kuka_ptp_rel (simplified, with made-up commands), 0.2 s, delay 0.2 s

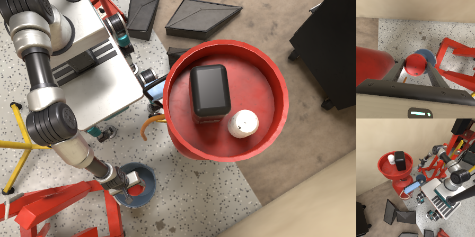R joints 13 80 5 76 -6 9 -1, 622 -84 717, 26 1 -96, -9 -100 -4, 75. Torso joints 329. Camera 624 166 1963, -14 7 -99, 51 86 -1

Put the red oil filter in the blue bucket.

PTP_REL {A1 0.56, A2 6.51, A3 -0.99, A4 -5.71, A5 1.18, A6 -0.57, A7 1.43}
GRIP(52.1)
